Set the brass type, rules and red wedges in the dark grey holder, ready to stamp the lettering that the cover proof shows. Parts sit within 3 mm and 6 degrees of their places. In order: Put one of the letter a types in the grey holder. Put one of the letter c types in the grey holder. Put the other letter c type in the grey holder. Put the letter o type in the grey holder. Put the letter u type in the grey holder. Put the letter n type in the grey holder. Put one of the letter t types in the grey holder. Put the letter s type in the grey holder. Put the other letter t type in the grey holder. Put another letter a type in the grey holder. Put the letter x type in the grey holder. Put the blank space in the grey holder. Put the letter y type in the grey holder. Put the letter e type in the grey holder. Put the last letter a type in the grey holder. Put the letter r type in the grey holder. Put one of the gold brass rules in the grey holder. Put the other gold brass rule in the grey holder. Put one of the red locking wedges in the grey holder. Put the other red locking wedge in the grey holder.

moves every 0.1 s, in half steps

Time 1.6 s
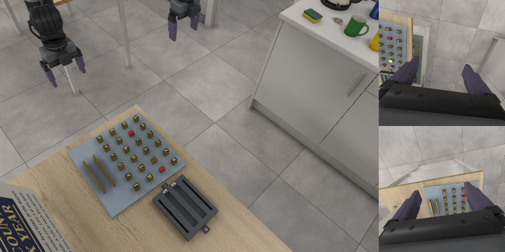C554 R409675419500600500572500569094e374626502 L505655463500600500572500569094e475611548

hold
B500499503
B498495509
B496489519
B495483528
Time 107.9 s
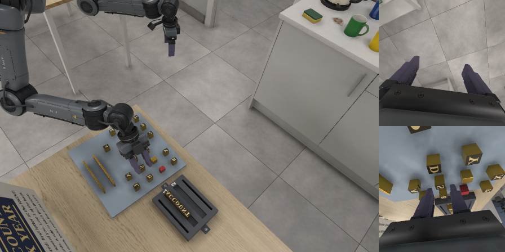C554 R475727362532587461577500564036e370686403 L491720523500600500478500597094e403676541

hold
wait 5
R501506498
R501512498
R498512499
R498508501
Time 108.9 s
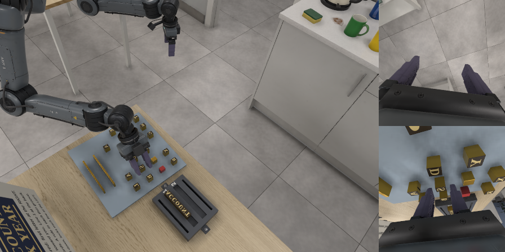C554 R475729362532587461577500564036e369686403 L491720523500600500478500597094e403676541

R500504500
hold
hold
R500500500500500500475
hold
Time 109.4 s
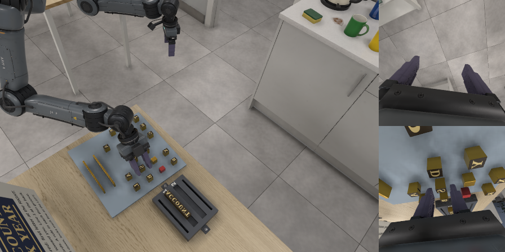C554 R475729362532587461577500564036e369686403 L491720523500600500478500597094e403676541

hold
hold
hold
hold
R500498500
R500486500
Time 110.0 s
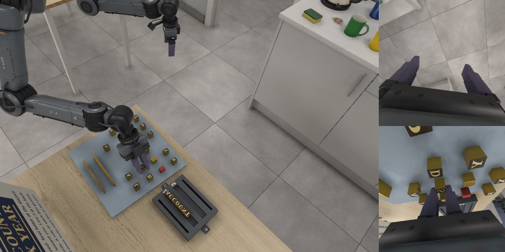C554 R475729362532587462577501564019e369686403 L491720523500600500478500597094e403676541

R502472499501500498500
R511456491502498499500
R520446481502498499500
R538448464
R552460445501498498500
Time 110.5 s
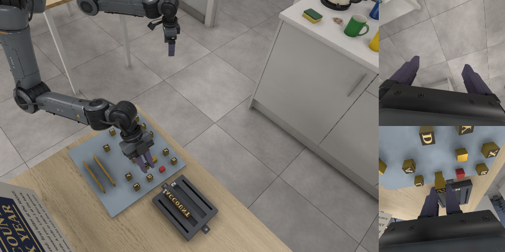C554 R481717356534587463576498565019e379689408 L491720523500600500478500597094e403676541

R562476433
R565490432502498499500
R565496432501498496500
R565498432501498496500
R563498429501498498500
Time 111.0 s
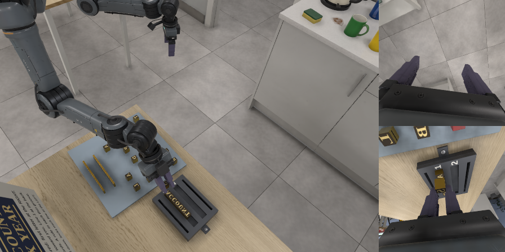C554 R499715337536587466574496567019e401685401 L491720523500600500478500597094e402676541

R565498430501498498500
R567500432501498496500
R565502432501498496500
R562508435
R555516442501498498500
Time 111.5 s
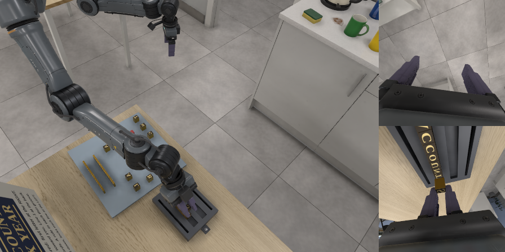C554 R517716319538587468573493568019e420671389 L491720523500600500478500597094e402676541

R532530464501498496500
R511538485
R499536498
R500520500500500500500
R501508498
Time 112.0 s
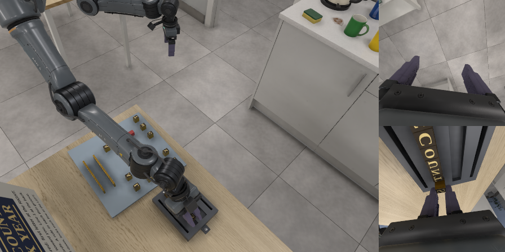C554 R520723316540586469572491569019e425665385 L491720523500600500478500597094e402676541

hold
hold
R499500502
hold
R500504500
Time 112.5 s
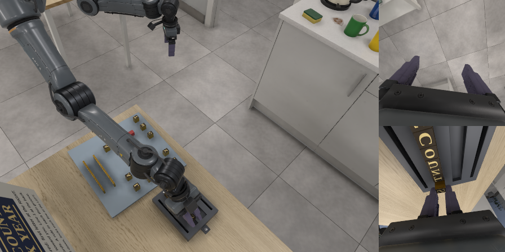C554 R520724316540586469572492569019e425665385 L491720523500600500478500597094e403676541

R500508500500498500500
R498508499
R496506499498500501500
R498506501494500505500
R499508502494500506500
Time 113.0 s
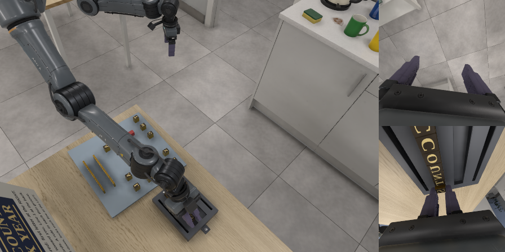C554 R519726316538586467572495569019e425665385 L491720523500600500478500597094e403676541

R499508502494500506500
R499508504494500506500
R499506504
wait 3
R500502500500500500510
hold
hold
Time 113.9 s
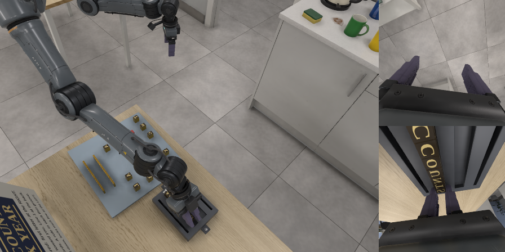C554 R519727317535587464572500570019e425665385 L491720523500600500478500597094e403676541

hold
hold
hold
hold
R500488500
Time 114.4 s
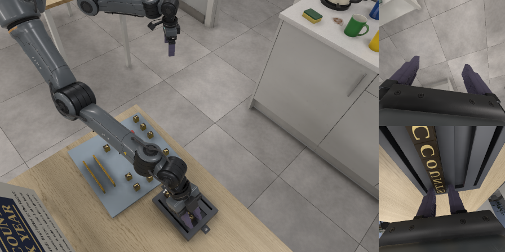C554 R519727317535587464572500570029e425665385 L491720523500600500478500597094e403676541

R499474502
R493468515
R481470534501502502507
R467482561
R456494583502502501500
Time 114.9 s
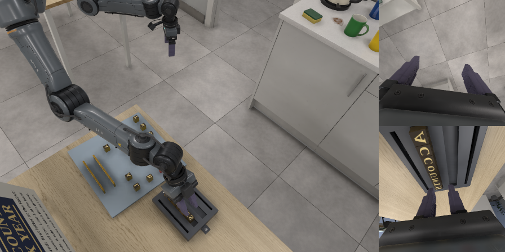C554 R515720324534587464572500569029e418672389 L491720523500600500478500597094e403676541

R449502591502502501500
R449504593501502502500
R451502592501502502500
R451502592
R449502593503502503500
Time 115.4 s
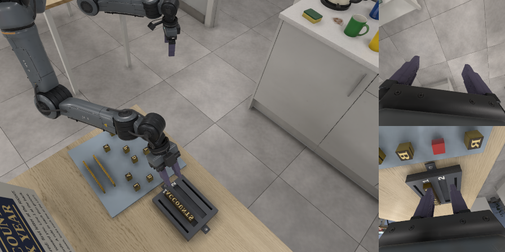C554 R500720352532588465574500568036e400684401 L491720523500600500478500597094e403676541

R448502595
R451502594
R451502594502502501500
R451502594503502503500
R451502592
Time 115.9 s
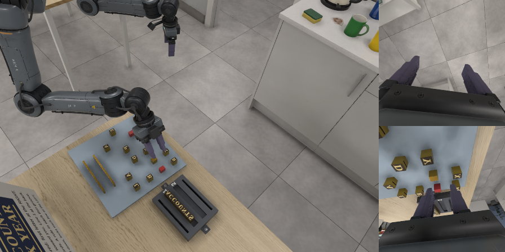C554 R487720375531589466575500567036e382687404 L491720523500600500478500597094e403676541

R451502592
R451502594502502501500
R451502594503502503500e467482465
R451502594503502503500e480480463
R451502592
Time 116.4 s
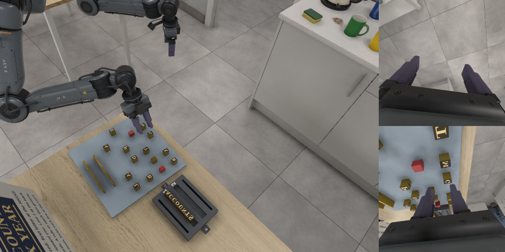C554 R472720403529590467576500565036e371682393 L491720523500600500478500597094e403676541

R453504586
R461506574503502503500
R469510560
R480514540
R491516516
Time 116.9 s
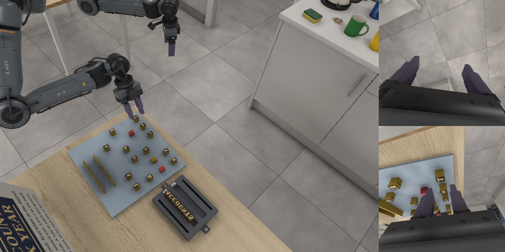C554 R463722418528590467576500565036e374677383 L491720523500600500478500597094e403676541

R499512504
hold
hold
hold
R501516498
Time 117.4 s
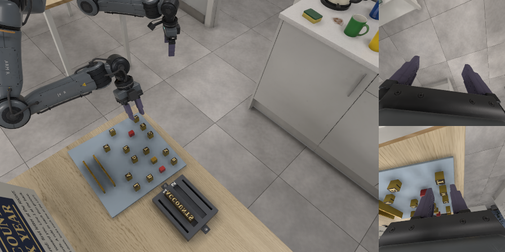C554 R463724419528591468576500565036e375677383 L491720523500600500478500597094e403676541

R501530498
R501530498
R501520498
R500510500
hold
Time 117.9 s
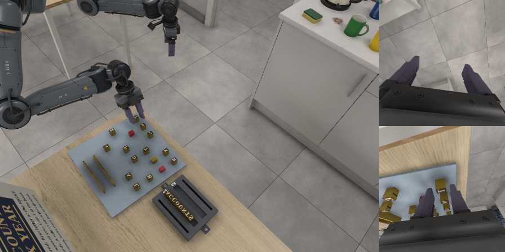C554 R463730418527591468576500565036e375676382 L491720523500600500478500597094e403676541

hold
R500500500500502500475
hold
hold
hold
hold
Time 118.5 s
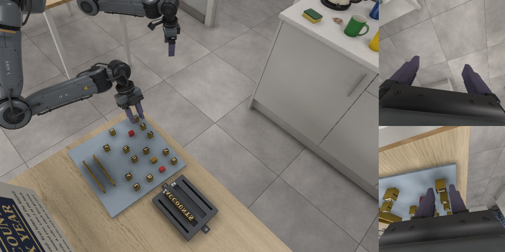C554 R463730418527591467577500564033e375676382 L491720523500600500478500597094e403676541

hold
hold
hold
R500498500
R500486500
R503472497
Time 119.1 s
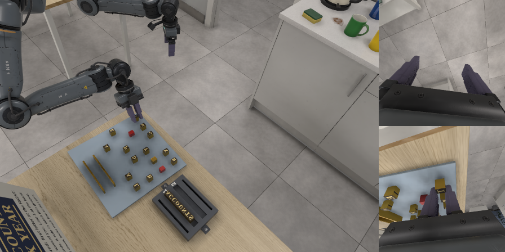C554 R463727418527591467577500564019e375677382 L491720523500600500478500597094e403676541

R512460483502498499500
R522458463
R535468442501498498500
R547480422501498498500
R552490413501498498500
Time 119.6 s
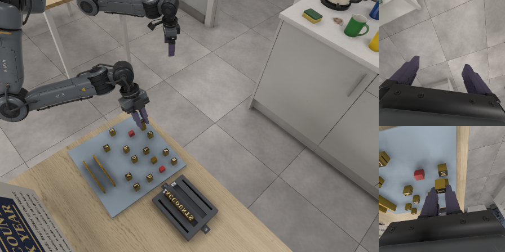C554 R471719406529591470576498565019e370683394 L491720523500600500478500597094e403676541

R552498413
R550500411499498496500
R550498411501498496500
R552498413501498498500
R553498414501498498500
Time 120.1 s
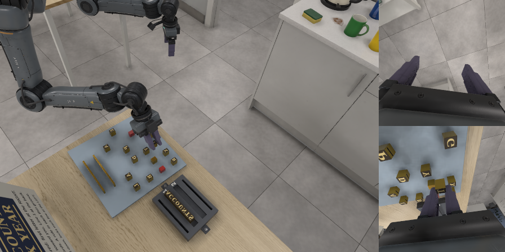C554 R484720382531591472574496567019e380689411 L491720523500600500478500597094e402676541

R552498411
R552498411501498496500
R554496412
R554496412499498498500
R552496413499498498500
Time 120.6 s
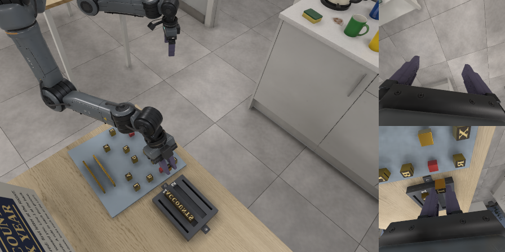C554 R500720356533591474573493568019e400687411 L491720523500600500478500597094e402676541

R545500420501498496500
R538508438
R527516458501498498500e528482469
R515516477e513490479
R505512491
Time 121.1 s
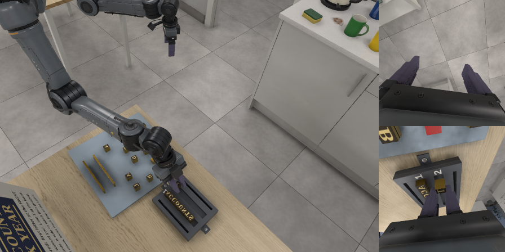C554 R507723344535590475572491569019e411682404 L491720523500600500478500597094e403677541

R502506499
hold
hold
hold
hold
R500502500
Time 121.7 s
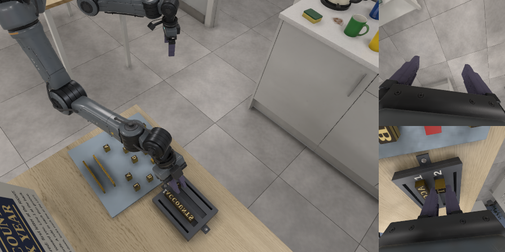C554 R507724344535590475572491569019e411682404 L491720523500600500478500597094e403676541

R500506500
R498508499
R496506499
R496506499497500503500
R498508501494500506500
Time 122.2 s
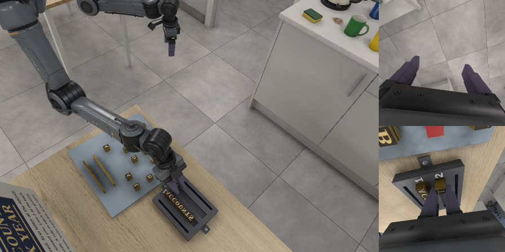C554 R507726344533591474572494569019e410682403 L491720523500600500478500597094e403676541

R499510504494500506500
R498510506494500506500
R498510506494500506500
hold
hold
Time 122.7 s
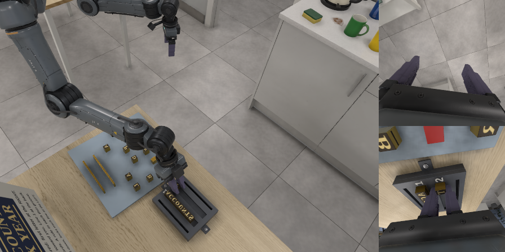C554 R507728344529591469572500569019e409682400 L491720523500600500478500597094e403676541

hold
R500500500500500500510
hold
hold
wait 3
R500496500
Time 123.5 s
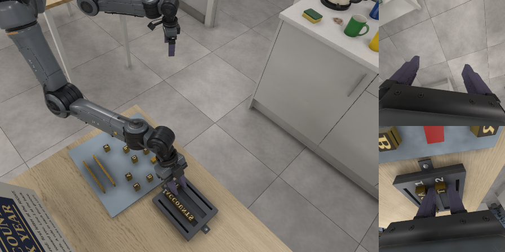C554 R507728344529591469572500569029e409682400 L491720523500600500478500597094e403676541

R500482500
R495470503
R479464513502502501500
R469468518
R480482511501502502500e492508519
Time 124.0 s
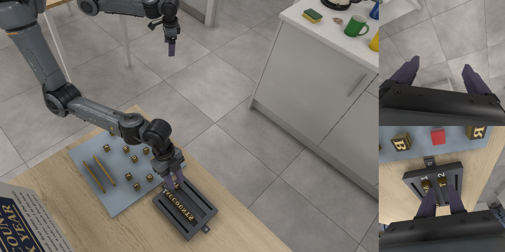C554 R504721346529591470573500569029e406683402 L491720523500600500478500597094e403676541

R495496503e505504516
R502498501500500500500e510502516
R500500500e510502516
Re510500514
hold
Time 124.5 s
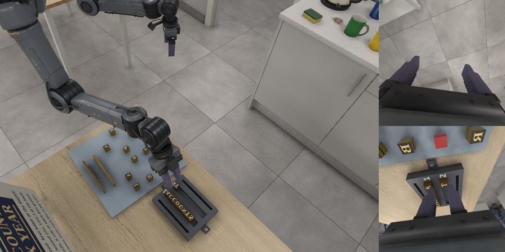C554 R502720347528591470573500569029e409684407 L491720523500600500478500597094e403676541

R482498511500500500507e492506514
R444498531501502502500
R418500550
R409502552501502502500
R410502550503502503500
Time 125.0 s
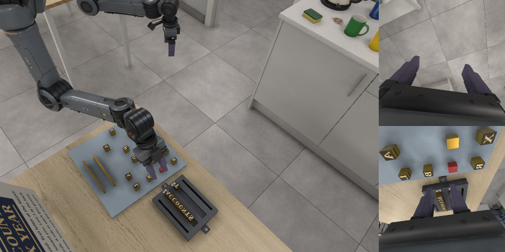C554 R489719355527592471573500568036e395689412 L491720523500600500478500597094e403676541

R412500548
R411500550501504502500
R411502550503504503500
R411502550
R411502550503502503500
